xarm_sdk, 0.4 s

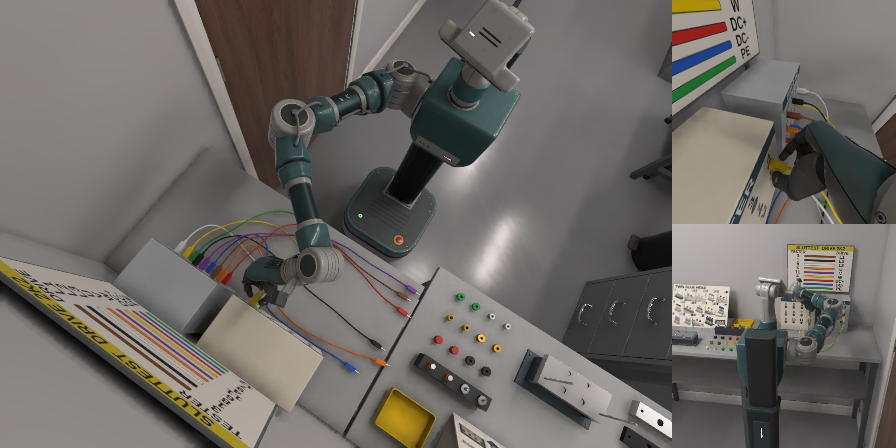R 714 -152 176, 56 5 -82, -3 -100 -8, 8, tips 15 30 124, 15 63 125, 7 44 66, -10 41 59, -22 41 53. Base. Camera 704 -1 1003, -28 -11 -95, -55 84 6
arm.set_servo_cartesian([714.4, -152.1, 175.9, -174.4, -34.0, -4.9])
arm.set_gripper_position(74)
arm.move_thumb(15.0, 30.4, 123.8)
arm.move_index(15.2, 63.3, 125.0)
arm.move_middle(6.9, 44.0, 65.5)
arm.move_ring(-9.8, 41.1, 58.6)
arm.move_little(-22.0, 40.8, 53.2)
base.move(0.0, 0.0, 0.0)

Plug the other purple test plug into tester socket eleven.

arm.set_servo_cartesian([692.9, -148.8, 193.9, -174.4, -34.0, -2.4])
arm.set_gripper_position(86)
arm.move_thumb(15.4, 29.3, 124.4)
arm.move_index(14.8, 63.9, 125.1)
arm.move_middle(6.2, 43.7, 71.6)
arm.move_ring(-9.8, 40.4, 64.1)
arm.move_little(-21.3, 39.4, 58.7)
base.move(0.1, 0.0, 0.0)
